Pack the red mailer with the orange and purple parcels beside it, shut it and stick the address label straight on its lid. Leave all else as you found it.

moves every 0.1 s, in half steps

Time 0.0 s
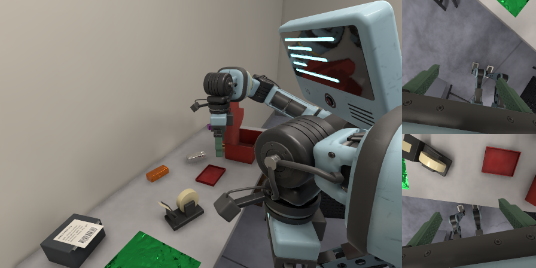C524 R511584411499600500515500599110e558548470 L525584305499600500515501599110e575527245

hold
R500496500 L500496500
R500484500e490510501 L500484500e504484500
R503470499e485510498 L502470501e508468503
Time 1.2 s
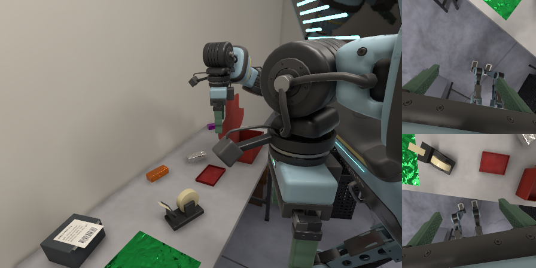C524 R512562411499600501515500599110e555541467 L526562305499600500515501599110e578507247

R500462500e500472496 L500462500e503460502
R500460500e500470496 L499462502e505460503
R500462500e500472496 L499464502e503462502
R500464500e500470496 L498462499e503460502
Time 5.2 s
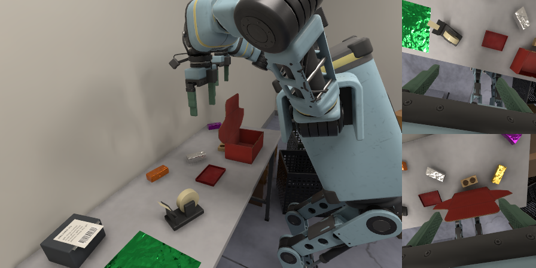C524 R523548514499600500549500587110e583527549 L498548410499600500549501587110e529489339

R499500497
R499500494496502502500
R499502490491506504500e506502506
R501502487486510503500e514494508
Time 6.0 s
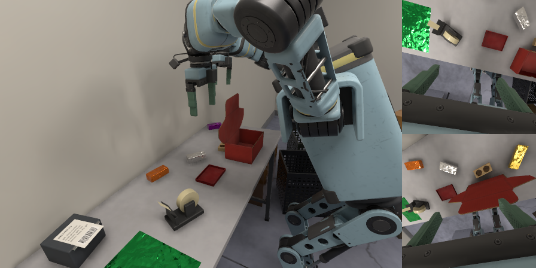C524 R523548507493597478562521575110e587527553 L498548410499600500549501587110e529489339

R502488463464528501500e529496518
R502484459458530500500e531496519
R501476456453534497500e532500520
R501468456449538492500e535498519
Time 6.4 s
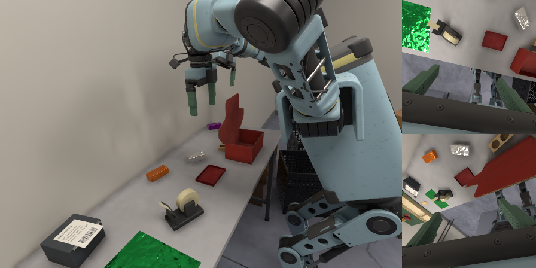C524 R523544497486586450578540547110e594526557 L498548410499600500549501587110e529490339

R501460461445542487500e538502522
R499452464441546485500e543500522
R495444471437548480500e546500521
R493434481431548474500e544504520
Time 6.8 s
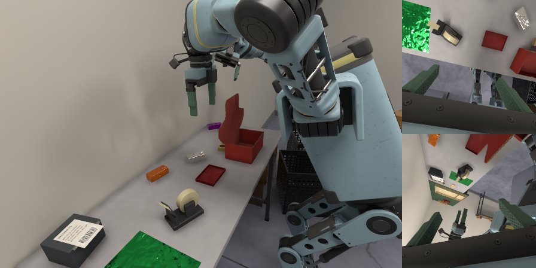C524 R523532490473558423592538497110e603526561 L498548410499600500549501587110e529490339

R488428493427548469500e547506520
R483428508425550465500e548504518
R480426525423550461500e552508518
R476426542421548460500e553508517
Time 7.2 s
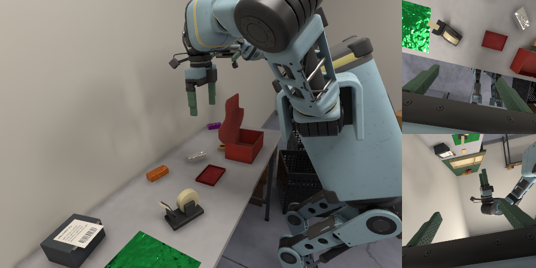C524 R519516493452520415587495450110e613527565 L498548410499600500549501587110e529489339

R473438559418548458500e550512514
R472446575416546457500e551510513
R474458587416544457500e550508510
R477472598417542460500e549512509
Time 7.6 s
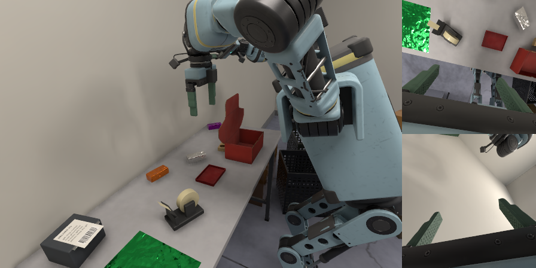C524 R513505511426490433556435448110e624528568 L498549410499600500549501587110e529489339

R481488606417542460500
R489504609418540461500
R495516607421538465500
R498530605426536468500
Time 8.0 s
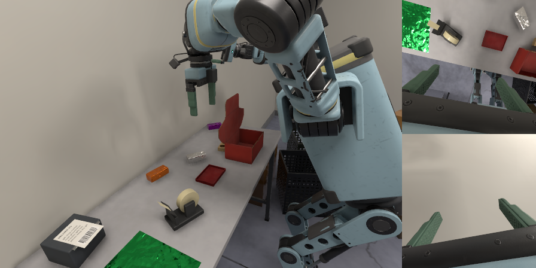C524 R511507535407483468521403489110e635531569 L498548410499600500549501587110e529489339

R505542598429534470500
R512548590434532473500
R517552579439530476500
R519552568447526479500
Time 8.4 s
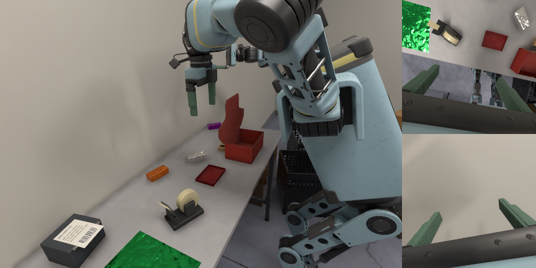C524 R514518554400494497505407535110e642534569 L498548410499600500549501587110e529489339

R521552558452524482500
R521546546460522485500
R518542535468518487500
R515534526474514489500
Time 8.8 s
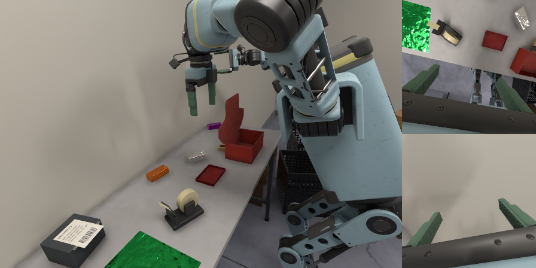C524 R518527563401506512502420560110e647537569 L498548410499600500549501587110e529489339

R512524519481510493500
R507514511489506495500e508494498
hold
R500500500
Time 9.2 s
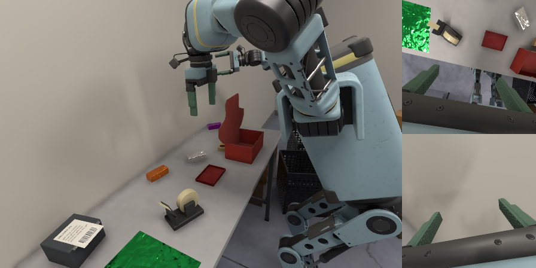C524 R519530565402511515502425566110e649536569 L498548410499600500549501587110e529489339

hold
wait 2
L498500499
L494500494502496501500
L489500488504490500500
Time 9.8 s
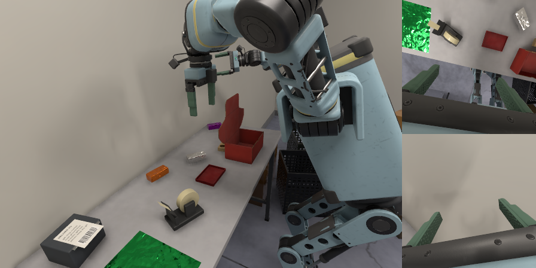C524 R519530566402511515502425566110e649536569 L498548410499600500548500588110e529490338

L483498482509484501500
L475498475512480503500
L470502469515476502500
L466504464516470501500
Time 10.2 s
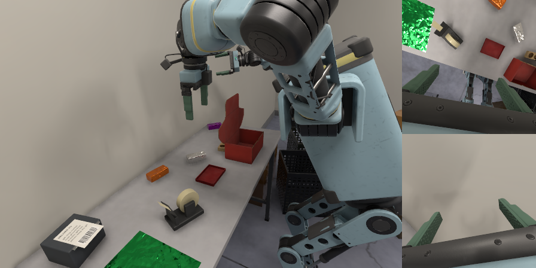C524 R519530566402511515502425566110e649536569 L493548404497600509534493594110e530495331

L463508461519466500500
L462514460523464498500
L460522459524462496500e500572443
L460528461523460493500
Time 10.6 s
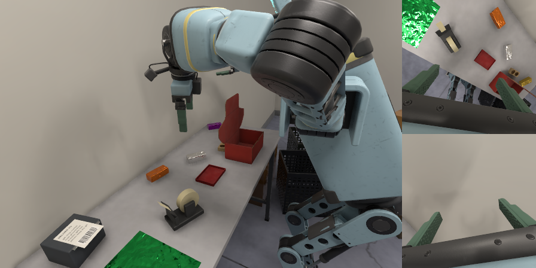C524 R519530566402511515502425566110e649536569 L484551395494597524507476597110e531507318

L462536467525460490500
L463542477526462488500
L468550487527464486500
L471554498527466484500
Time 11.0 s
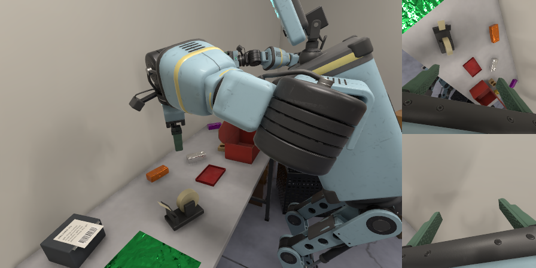C524 R519530566402511515502425566110e649536569 L476561390493591542476458587110e530527309

L474556512525470483500e480604490
L477558526523474481500e476602501
R500500500e499500502 L483556539523478481500e477594511
L488552549522480480500e478588517
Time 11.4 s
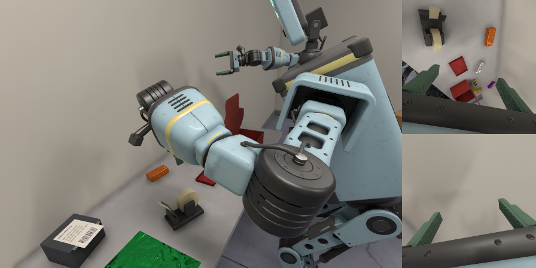C524 R519530566402511515502425566110e649536569 L471574395495582557452448571110e525549309

L492544559519484481500e470580529
L496542563516488482500e469570535
L501536567515490483500e473564535
L502526565513492487500e474552538
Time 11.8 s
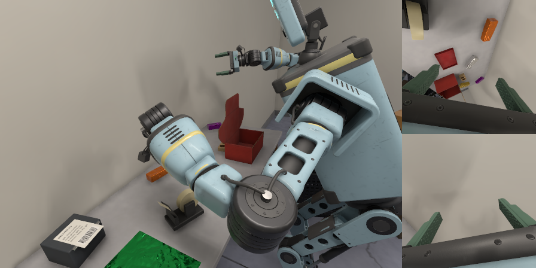C524 R519530565402511515502425566110e649536569 L470583409500574567438447558110e519566316

L505520560510496487500e478544536
L507516554509498489500e482538533
L508512545505498492500e485528528
L507508535504498493500e487516520
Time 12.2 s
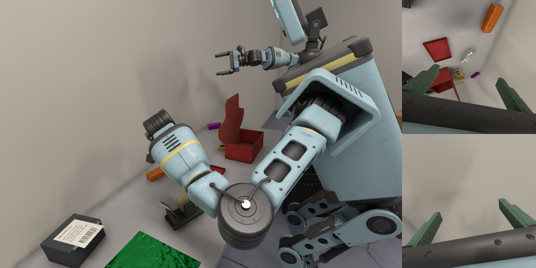C524 R519530565402511515502425566110e649536569 L471587421504569572432449553110e514574324

L504504524
L503502511501500498500
L502500504
hold
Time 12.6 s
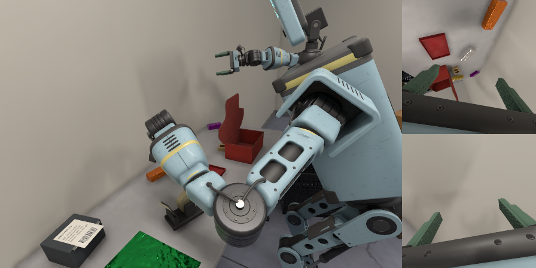C524 R519530565402511515502425566110e649536569 L472588424505568573431450552110e513575326

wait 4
L499500497
hold
hold
hold
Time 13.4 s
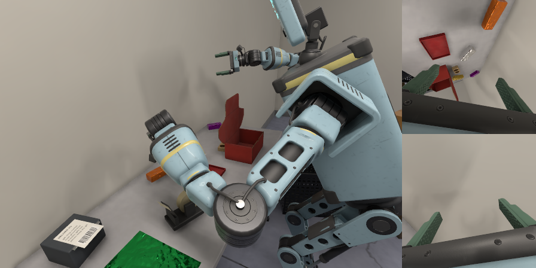C524 R519530565402511515502425566110e649536569 L472588424505568573431450552110e513575326

R496528510493502489490 L488510511492500502490
R493558519487506475474 L476518523482498503475
R489582529483510466500 L467524534475496503500
R491596534480510460485 L462526535471496505485
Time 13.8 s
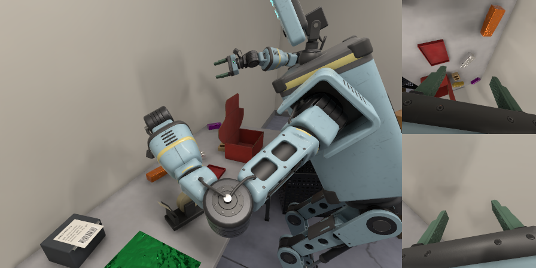C524 R518541569406527518494431572084e646535569 L468591428503576564431455556085e507577334

R492602532478510456500 L458528537468496506500
R493602531478512456500e451480500 L457528539465496507500
R494602532478512456500e444480498 L456528541465496507500
R494598532477512457500e440488498 L456528541465496507500
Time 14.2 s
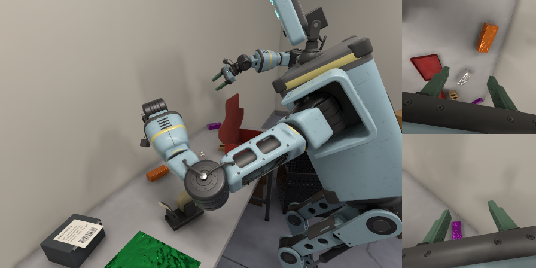C524 R516564577422560518480449583072e636531569 L458597437498590543431468565074e498576353

R495600530475512456500e431498497 L456530541462496507500
R495598530478510456500e426502494 L456528541464496508497
R495598530478510456500e416510491 L456526541465496507500
R495596530478512456500e411518485 L455524538465496507500
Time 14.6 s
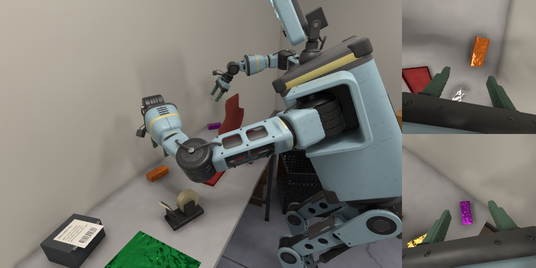C524 R515586583448585510473473592072e619532568 L448603446493598516430484569071e492571375

R496592528479512459500e406530481 L459524536468496506500
R498584527482510461500e404540473 L464520532472496506500
R498572522483508466500e405540467 L469518528477496507500
R498558518486508473500 L474516524481498505500
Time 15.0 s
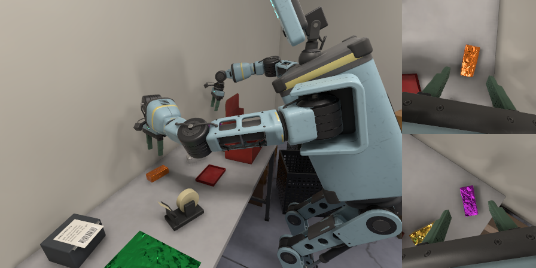C524 R514605589476597499475495597072e598540562 L440608453489599494428496569071e493565395

R499534513493506484500 L483510516487498502500
hold
L500498500499500502500
hold
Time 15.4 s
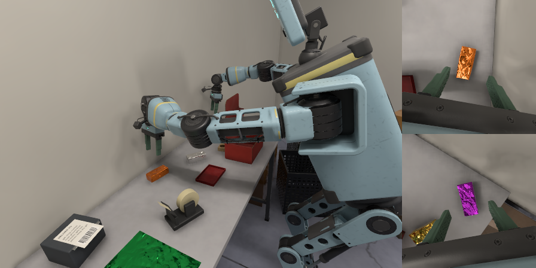C524 R514609590483598496477500597072e591544559 L438609455489599488428500569071e494562403

R500502500 L500502500
R497522498 L501522498
R494546494 L503546495
R494568491500502500500 L504570493
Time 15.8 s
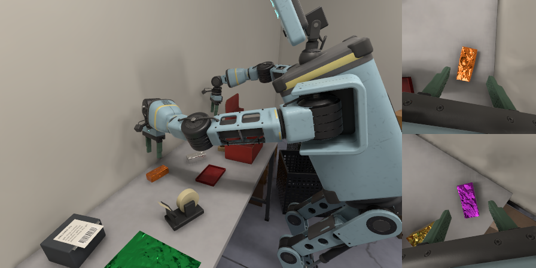C524 R513614590483598496478500597072e591547558 L439614454488599488428500569071e495565402

R495584492 L506586494
R498584496 L504584498
R498572499500500500481 L502572501502500501482
R500554500 L500556500
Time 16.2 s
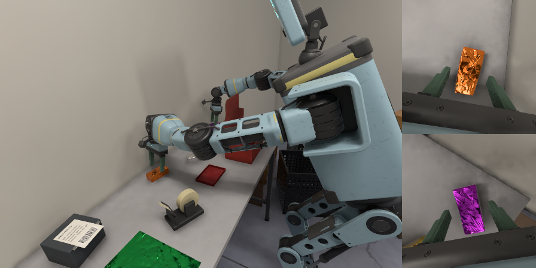C524 R512631589483598496479500598067e587557556 L439632453488599488428500569070e497573402

R501542498 L500542500
R500524500 L500524500
hold
hold
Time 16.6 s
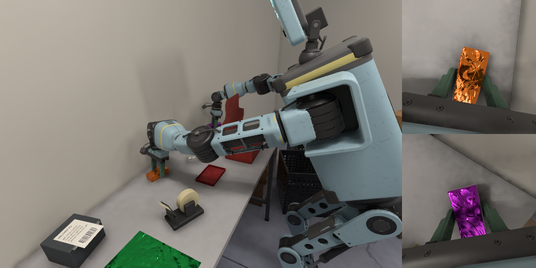C524 R512637589483598496479500598053e586561554 L440638453488599488428499569053e498576403

L500500500
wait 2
R500500500500500500497 L500500500500500500497
hold
R500500500500500500497 L500500500500500500497
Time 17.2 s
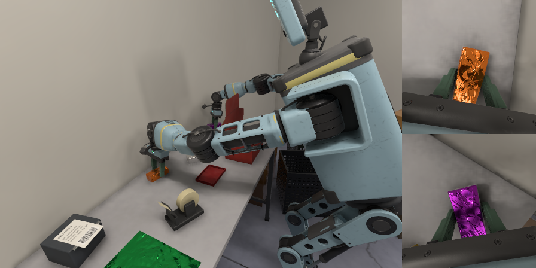C524 R512637589483598496479500598050e586561554 L440638453488599488428499569050e498576403

hold
R500500500500500500497 L500500500500500500497
hold
R500500500500500500497 L499500502500500500497
